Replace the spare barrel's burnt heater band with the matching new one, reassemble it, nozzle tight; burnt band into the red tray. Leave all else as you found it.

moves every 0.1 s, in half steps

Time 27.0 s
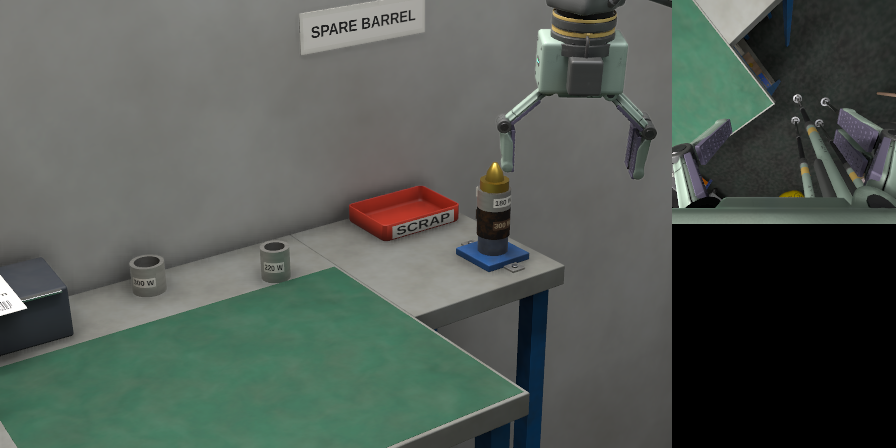C524 R560604521498600505600502493120e629579565

hold
R498498512503502503500
R495496530507508509500
R493492557510514519500
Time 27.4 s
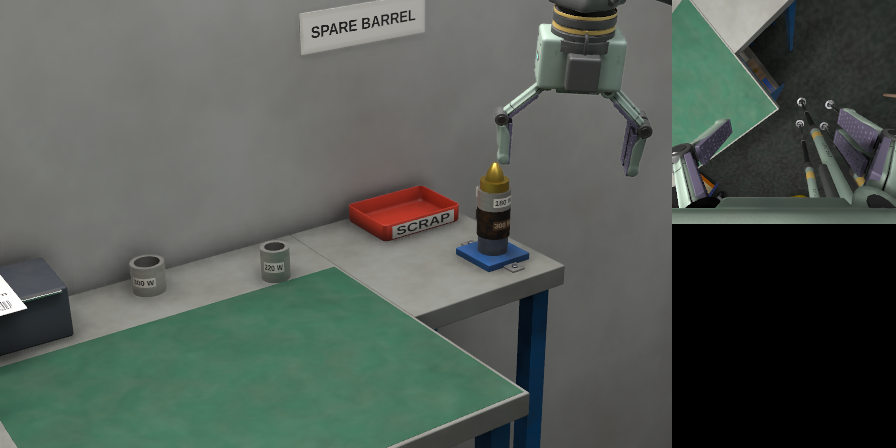C524 R559604525493599509599507489120e630579566

R490488582515518527500e550522510
R487484600520522531500e554526510
R484482608521524534500e557526507
R484482608522526536500e556528504
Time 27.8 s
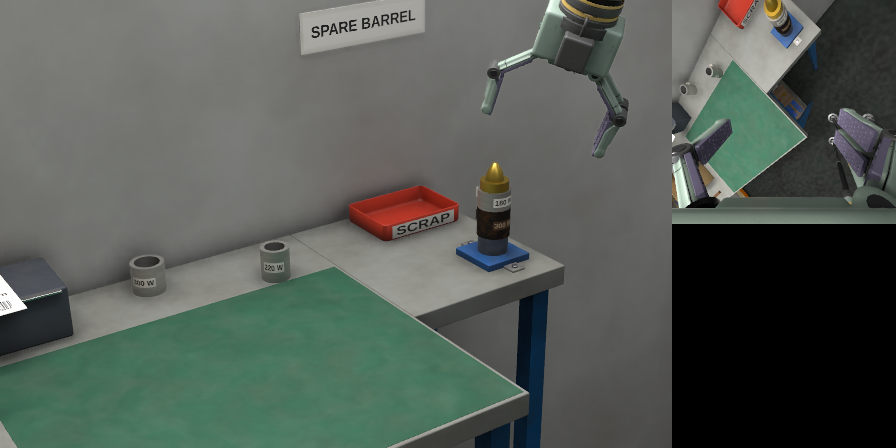C524 R556600547473593525591533476120e642585568

R486482608523526535500e552530505
R484482608523524535500e548528503
R486482604523524535500e544528502
R489486584519520529500e533524502
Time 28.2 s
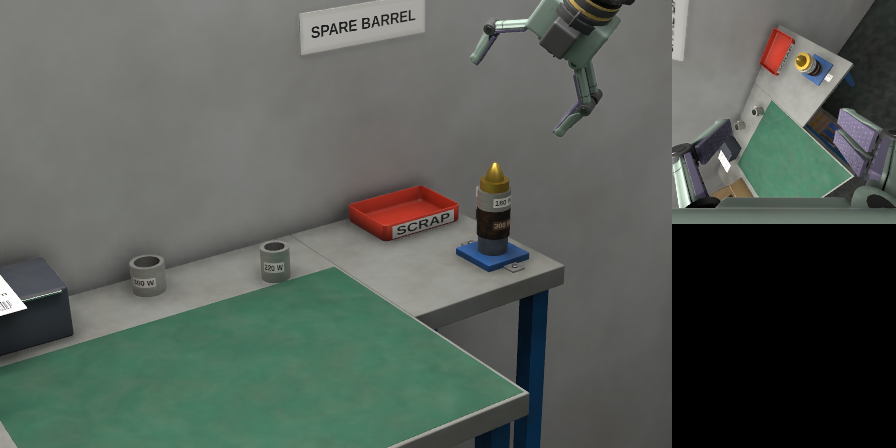C524 R553597570457579545574559468120e653591569

R493490557514514520500e522516500
R493494534508508512500e511510500
hold
hold
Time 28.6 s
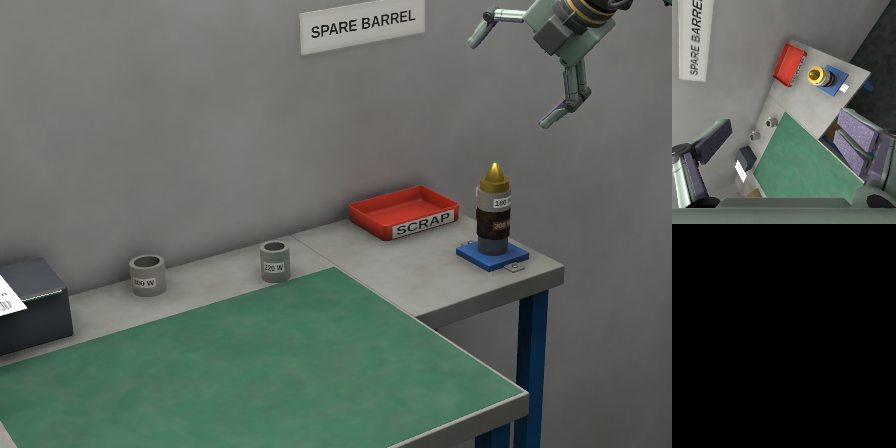C524 R552595576454573550568565467120e655594569

hold
R502500501
hold
R506500502500502500500 B500500502
R507500505 B499500504
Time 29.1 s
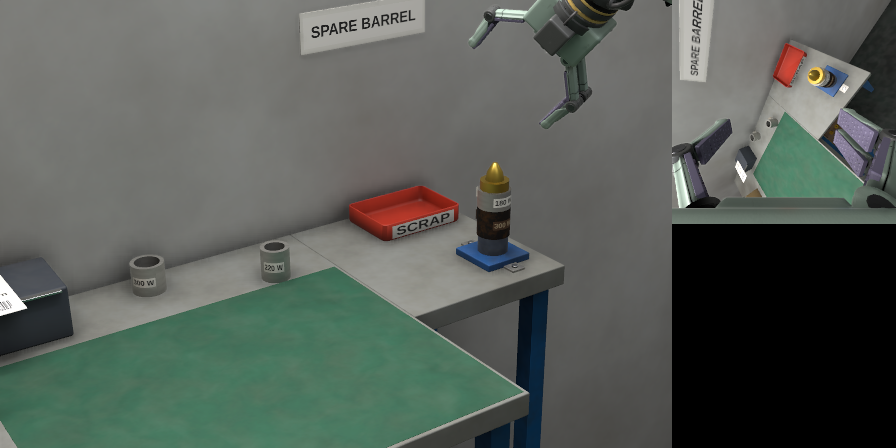C524 R552595576454573551568565467120e656594569

R510500506500502500500 B499500505
R512500507500502500500 B499501506
R516500508500502500500 B499501507
R517500511500504500500 B499500508
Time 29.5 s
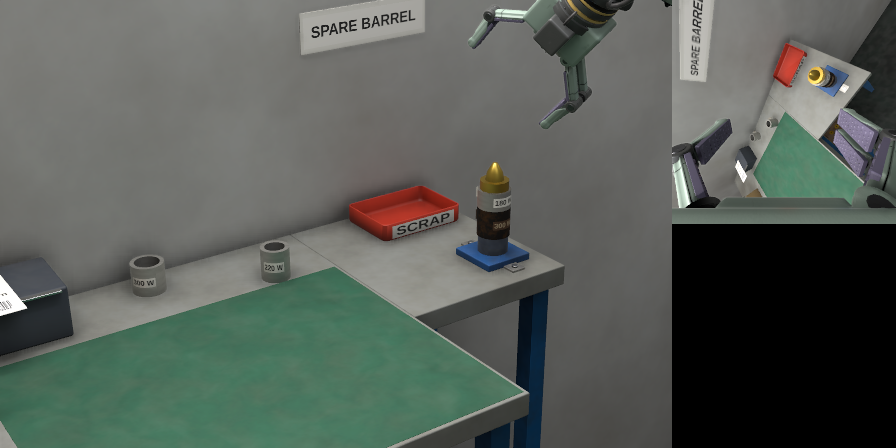C524 R552596576454573551568565467120e655595569

R521500512500504500500 B498500510
R523500513500504500500 B498501511
R525500514500504500500 B498501512
R528500515500506500500 B498501513
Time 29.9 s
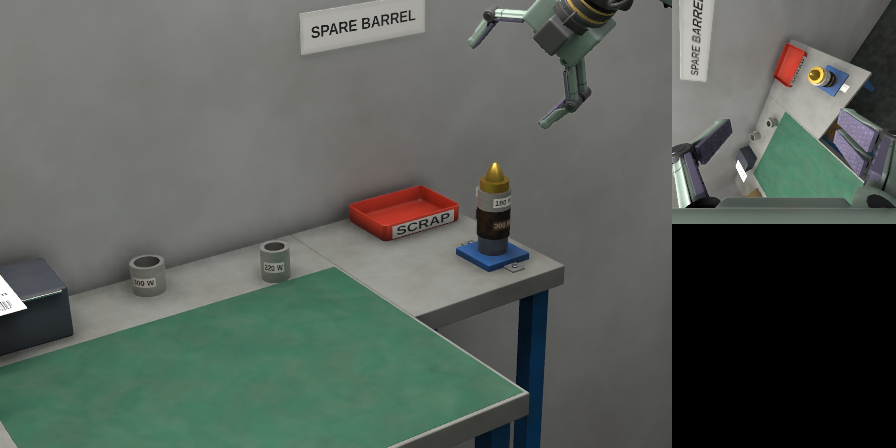C524 R552595576454573550568566467120e655596568

R532500517500506500500 B498501514
R534500517501506498500 B498501515
R535500520501508498500 B497501516
R535500520500508500500e523514496 B497501517
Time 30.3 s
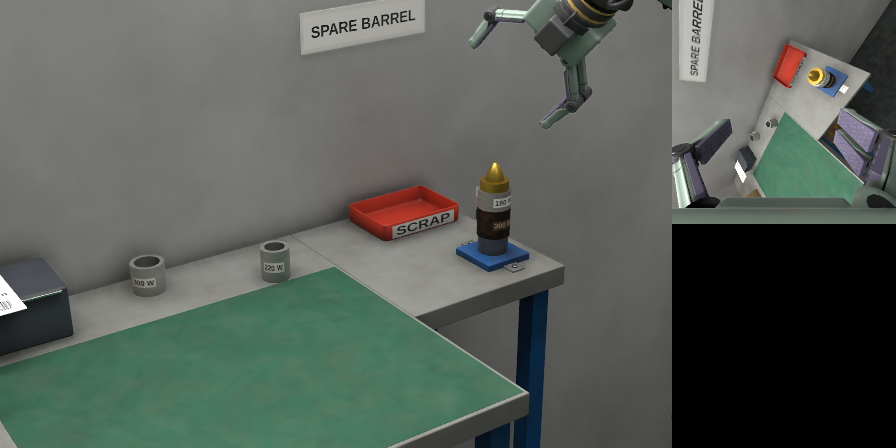C524 R552596576455573551568565467120e654598567

R537500521500508500500e527518497 B497501519
R540500524500508500500 B497501519
R543500523500508500500 B497501519
R545500524500508500500 B496501521
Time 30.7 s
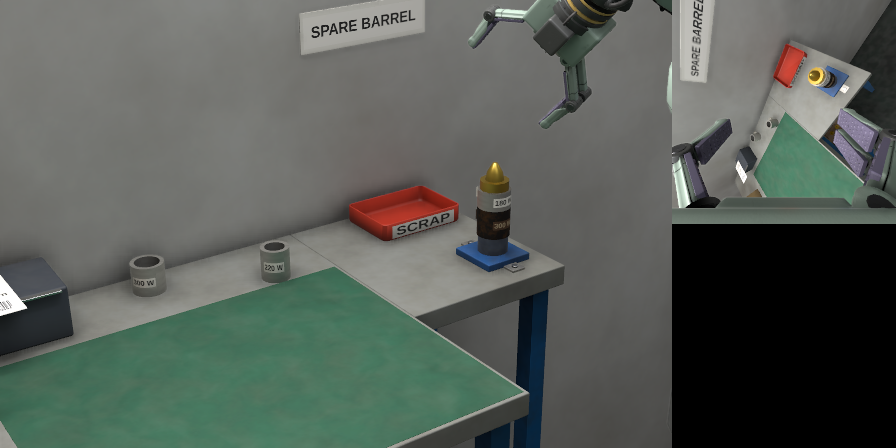C524 R552595576454573551568566467120e652601567

R546500526500508500500 B496501522
R548500527500508500500 B496501522
R548500525501510498500 B497501522
R550500526501510498500e530514490 B496501523
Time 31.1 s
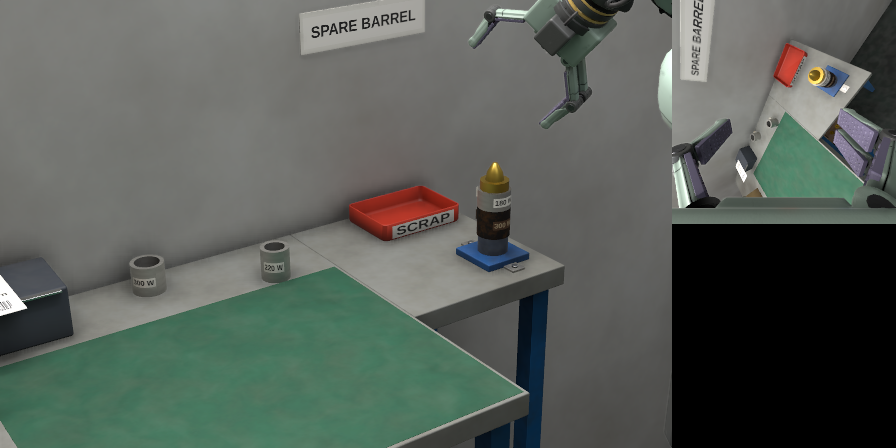C524 R552595576454573551568566468120e650604565

R549500528500510500500e529520492 B496502524
R549500528500510500500 B496502524
R551502528498510499500 B496501524
R551500528500510500500 B496501523
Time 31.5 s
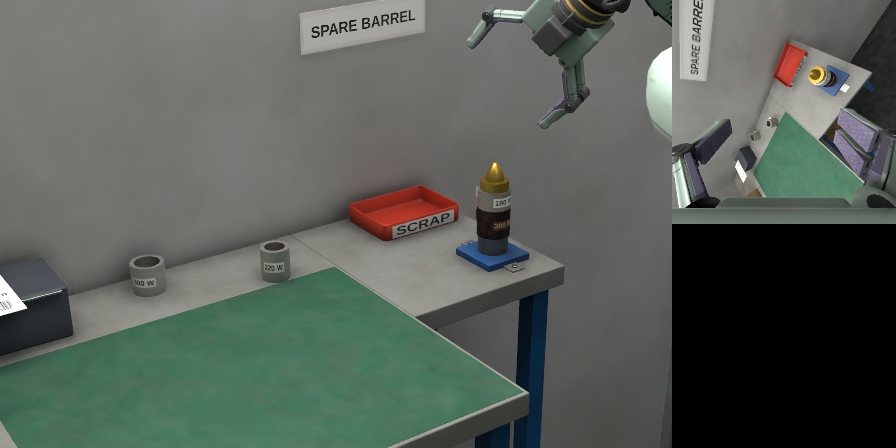C524 R551596576454573550568565467120e647609563

R553498529500510500500 B496501524
R551500528500510500500 B496502524
R551502528501510498500 B496502525
R552500526501510498500e528514487 B496501525
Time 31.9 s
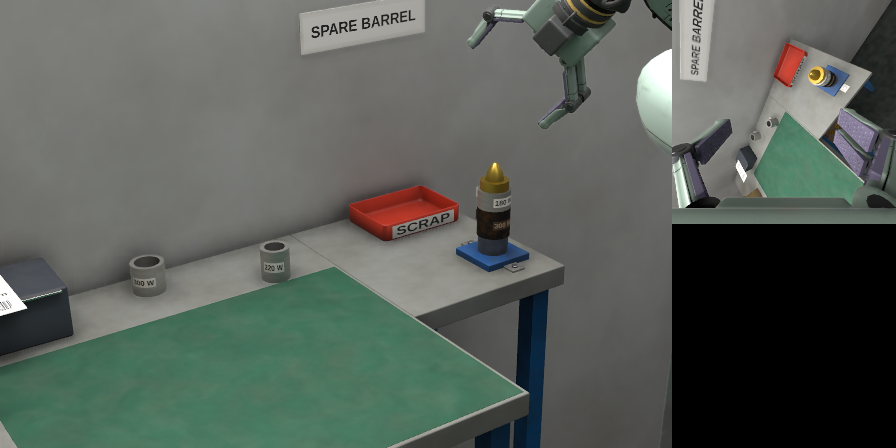C524 R551596576454573551568565468120e644612560

R553500529500510500500e526518489 B496501525
R551500528500510500500 B496501523
R549500528500510500500 B496502523
R549500528500510500500 B496502523
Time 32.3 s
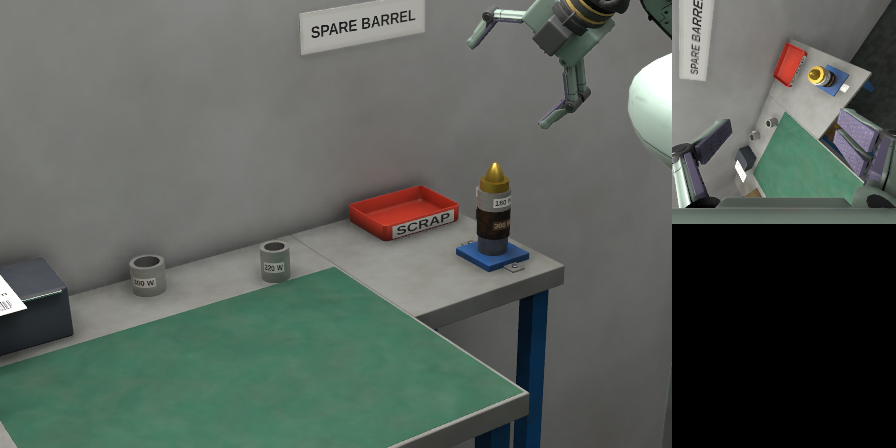C524 R552596575454573551569565468120e641616558

R549500528500510500500 B496501523
R549500528500510500500 B497501523
R548498525500508500500 B497501522
R544500525500508500500e521512489 B496501522
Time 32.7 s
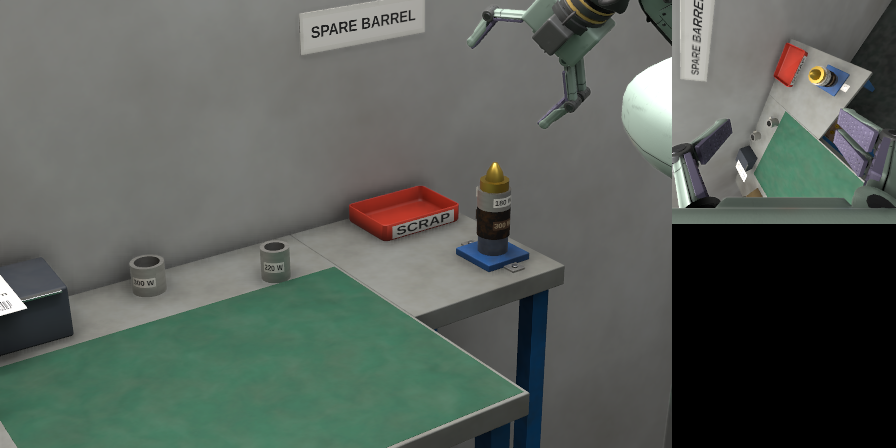C524 R551595576454573550568566468120e639618555

R545500524500508500500e521512489 B496501521
R543500523501508498500e521510489 B497501520
R540500524501508498500 B497501519
R538500523500508500500 B497501518
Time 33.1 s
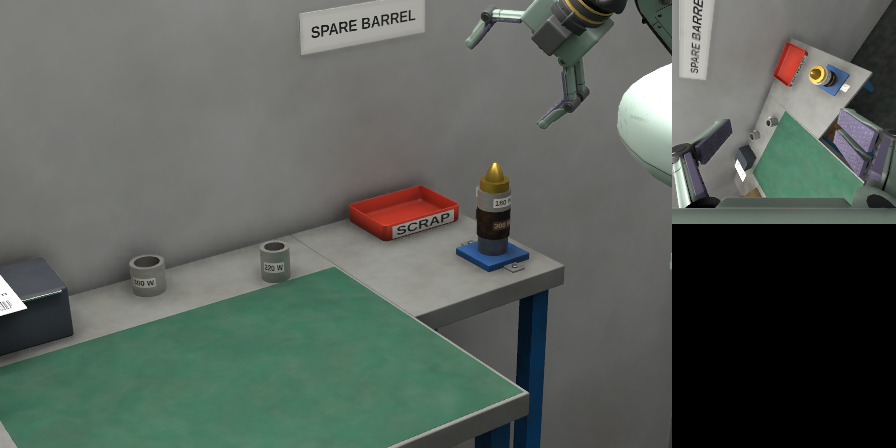C524 R551595576454573550569565468120e635621552

R539500521500508500500 B497501518
R535500520500508500500 B497501517
R533500519500506500500 B497501516
R532500517500506500500 B498501515
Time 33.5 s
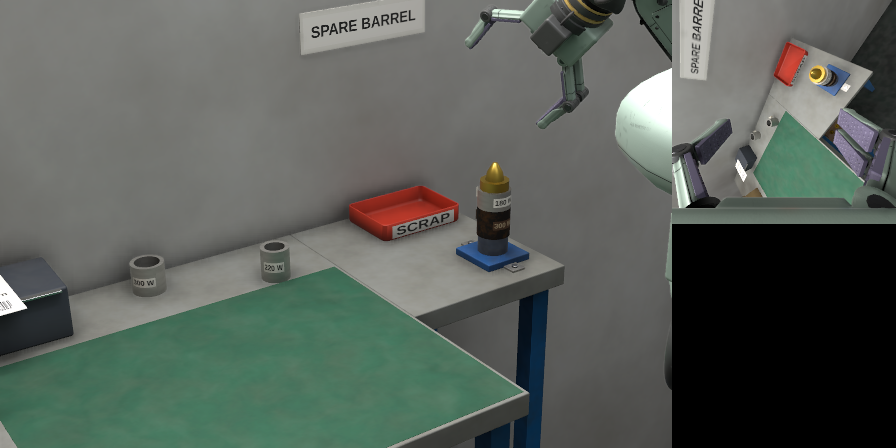C524 R551595575454573550569565468120e634623549

R530500516500506500500 B498501514
R524502516500506500500 B498501512
R523500513500504500500 B498501511
R522500510500504500500 B498501510
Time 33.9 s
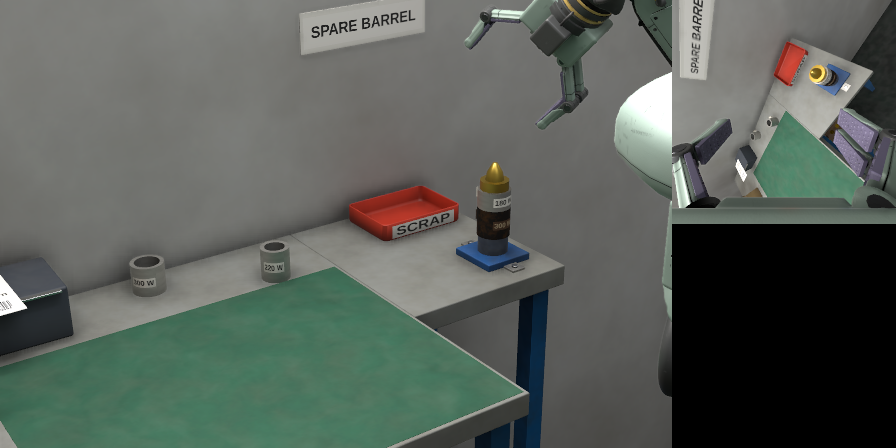C524 R551595575454573550568565468120e632624547

R519500512500504500500e505506498 B499500509
R515500510 B499500508
R514500508500502500500 B499500507
R511500504 B499501505
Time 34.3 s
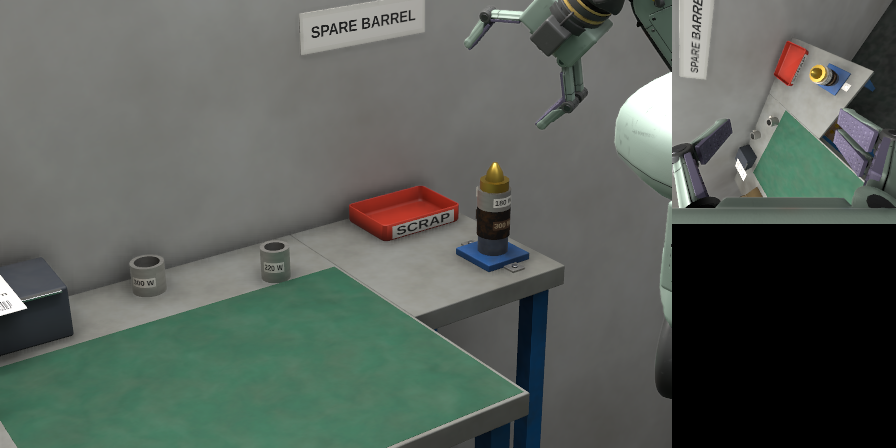C524 R551596575454573550569565468120e630625547

R507500503500502500500 B499501504
R505500504
B500500501
R502500501
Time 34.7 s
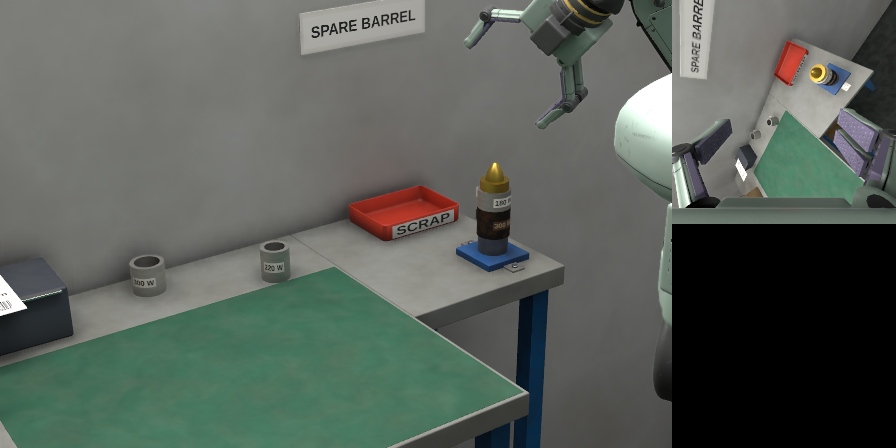C524 R551595575454573550568565468120e630625546

hold
hold
R499502502499502497460
R501508509493510491460e513460488
R502516516484522481460e525420475
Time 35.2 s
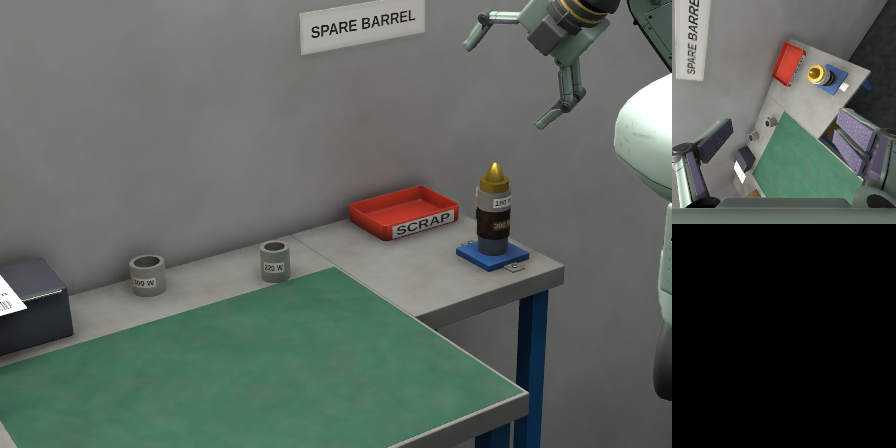C524 R550596576458576550570562464116e631622545

R503528527474538467460e514372465
R503540537466548455461e481340461
R507544543461556451500e439346470
R509544544460560453500e401392496
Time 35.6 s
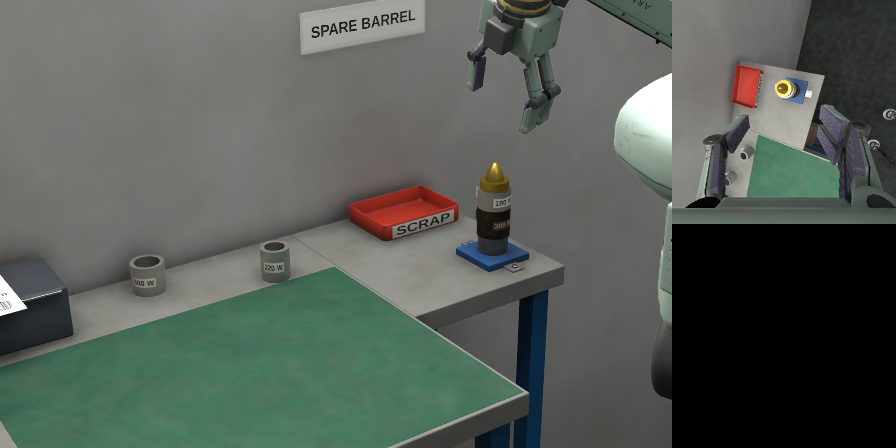C524 R551604584500593536565527429082e627591538

R504546545464562471500e404448515
R500552549471566493500e426484519
R500558551478566517500e471518521
R497560552486564535500
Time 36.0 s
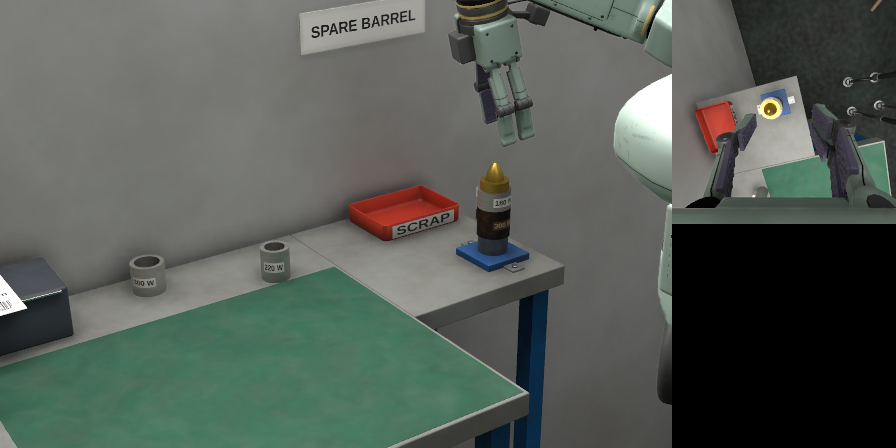C524 R552615594517598506524502403070e611586542

R497548542493550534500
R496532526497534525500
R496514511499516513500
hold
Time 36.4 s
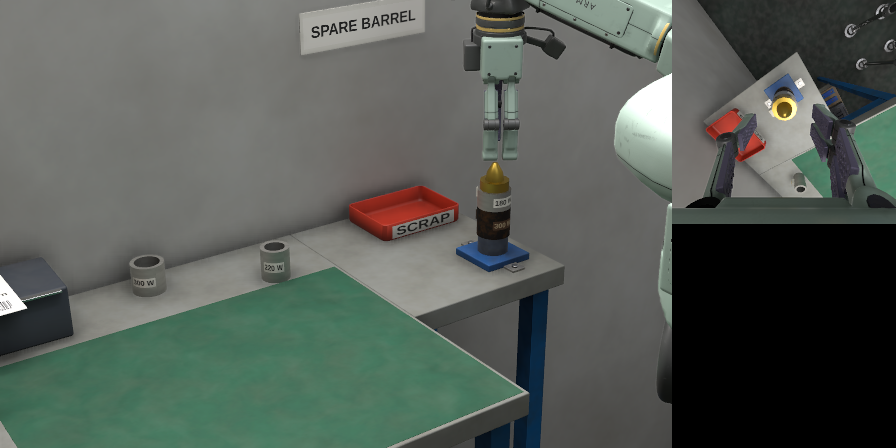C524 R551623601500600500496500400070e615592544

hold
hold
R500514500500510500482
R501528498500518500500
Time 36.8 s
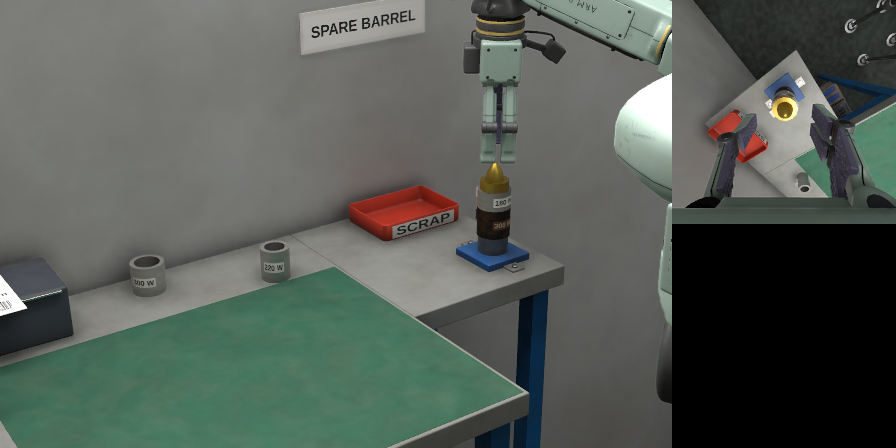C524 R551625601500600500491500400066e615593544

R501540498500522500500
R503542499500522500500
R501536498500514500500
R500526500
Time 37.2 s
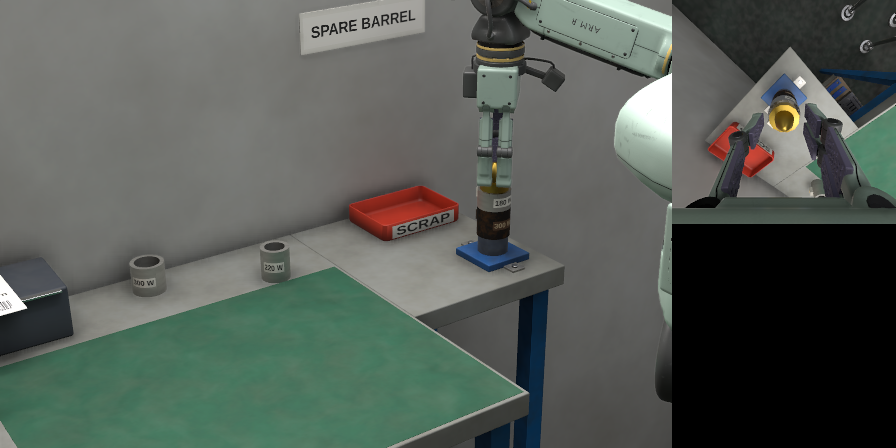C524 R552633600500600500479500402052e618596544

R500516500
hold
hold
R500498500500500500477
hold
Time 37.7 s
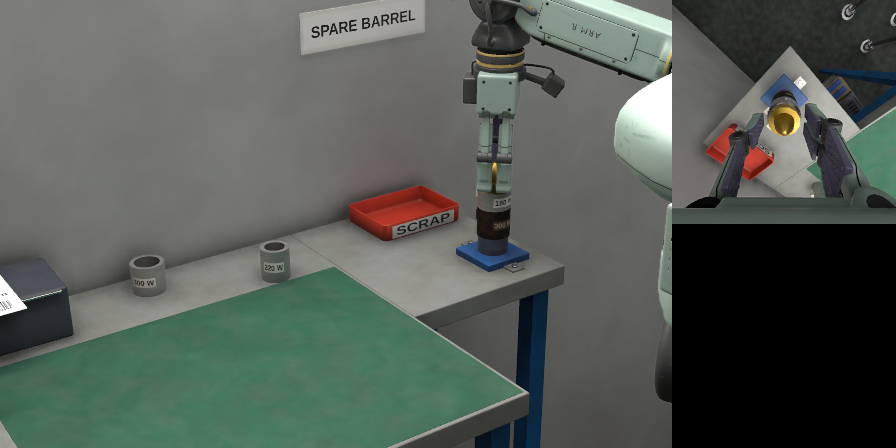C524 R552635600500600500479500402051e619597544

R500500500
hold
hold
hold
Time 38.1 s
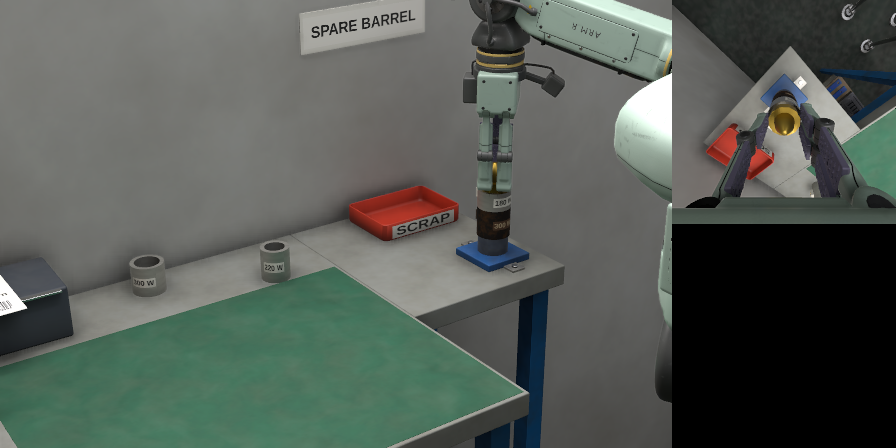C524 R552634600500600500479500402040e619597544

hold
hold
hold
hold
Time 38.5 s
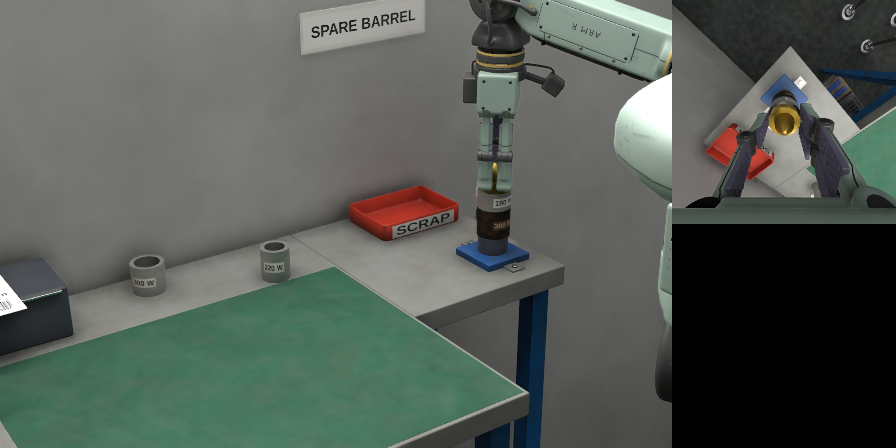C524 R552634600500600500479500402039e619597544

R500500500500484500500
R500500500500460500500
R500500500500430500500
R500500500500404500500
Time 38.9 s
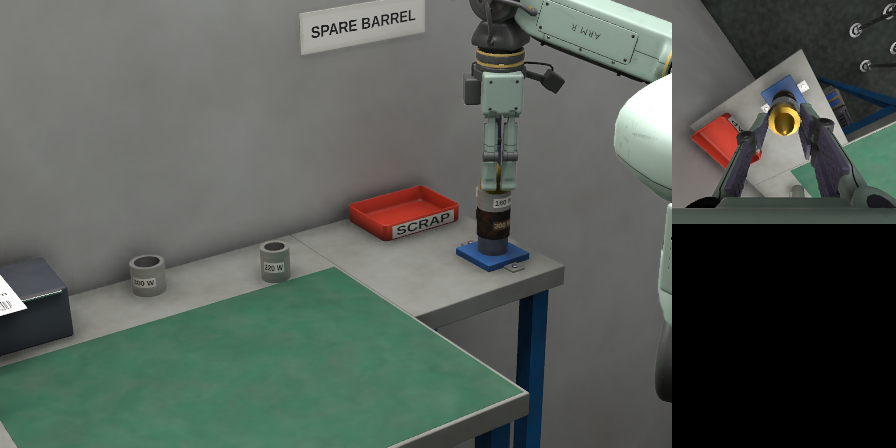C524 R552634600500600500509500400039e619598545

R500500500500392500500
R500500500500390500500
R500500500500386500500e497502503
R500500500500388500500
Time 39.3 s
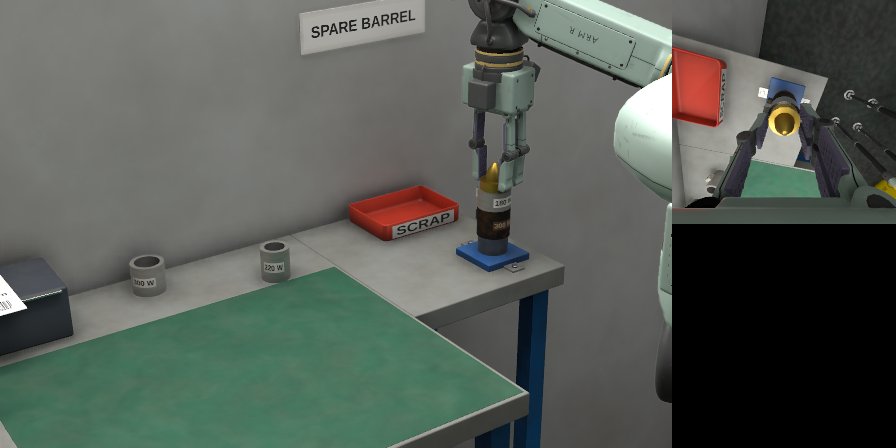C524 R551634601500600500580500440039e618600546

R500500500500390500500
R500500500502388501500e502504501
R501500498502386501500e504490495
R501500498502386501500
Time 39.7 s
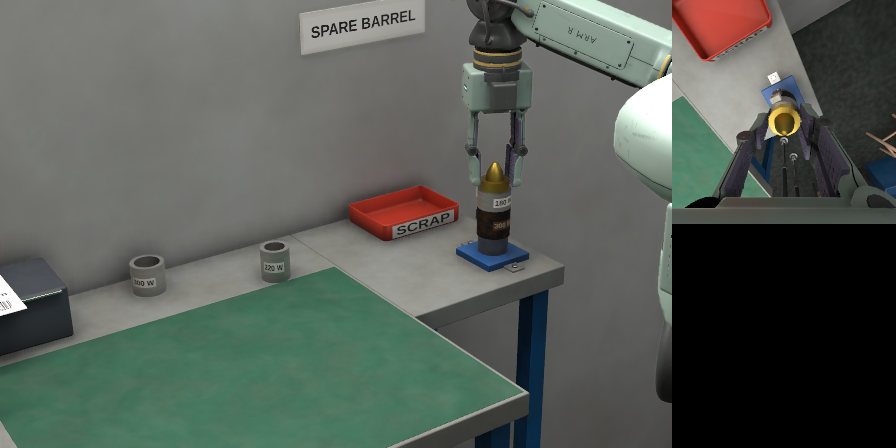C524 R551634601500600500598500521039e618600546

R501500498500390500500
R501500498500388500500e501494498
R503500499500388500500
R503500499500388500500
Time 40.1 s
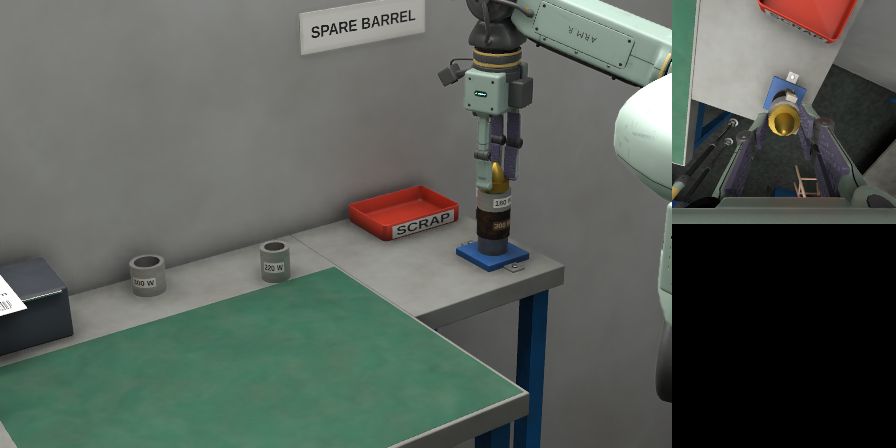C524 R551634600500600500550500587039e618601546

R503500499500388500500e501506503
R503500499500386500500e502488494
R502500501500386500500
R502500501500390500500
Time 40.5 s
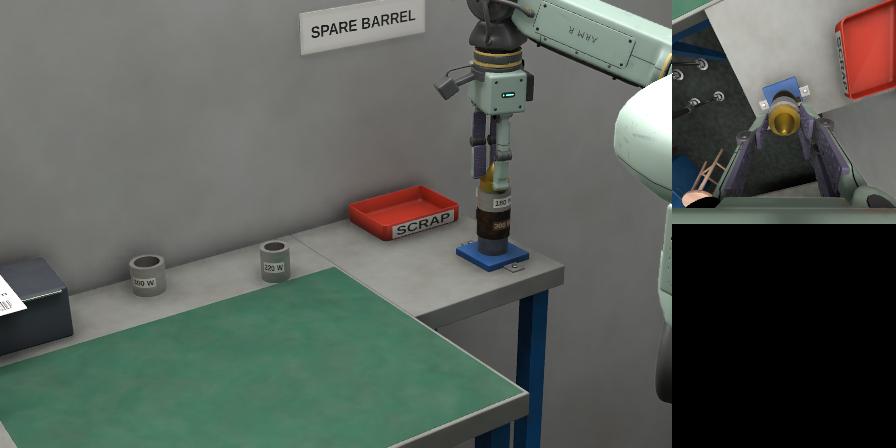C524 R551634600500600500468500595039e618601546

R502500501500390500500e503496497
R502500501500390500500e502488494
R502500501500388500500
R502500501500388500500e501506503
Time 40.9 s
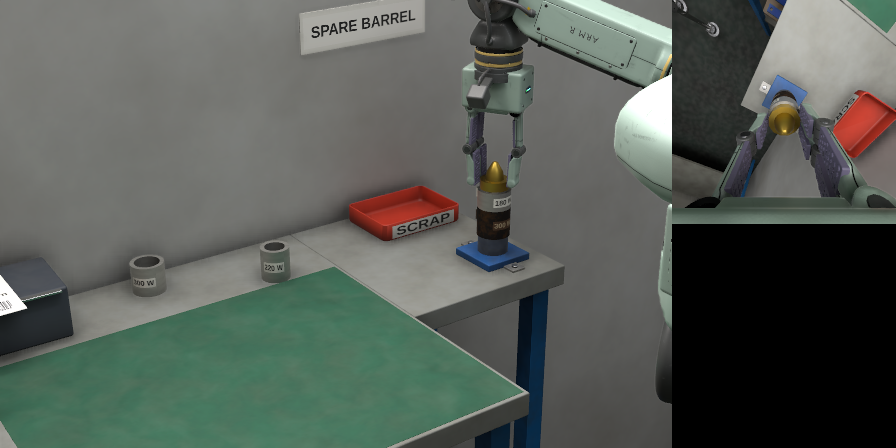C524 R551634600500600500407500538039e618601546

R502500501500390500500e501492496
R502500501500388500500
R501500503500388500500
R501500503500396500500
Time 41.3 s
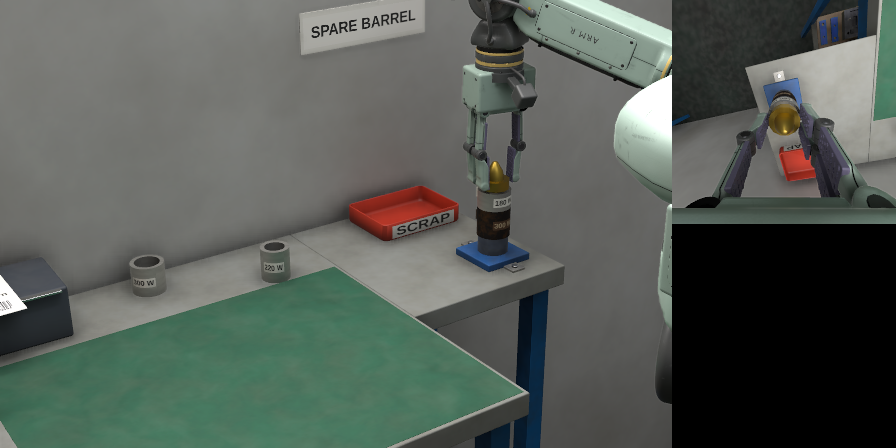C524 R552634600500600500410500457039e618602546

R499500502500434500500
R500500500500478500500
hold
hold
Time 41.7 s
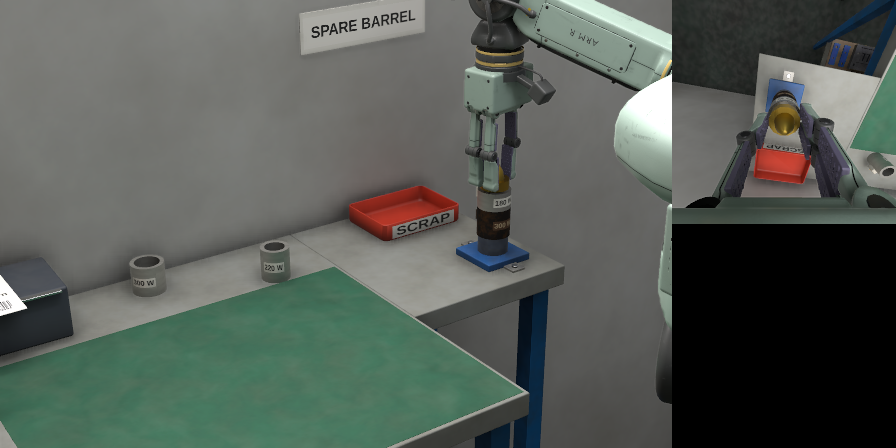C524 R552634600500600500426500432039e618603547

R500502500500502500510
hold
hold
R500500500
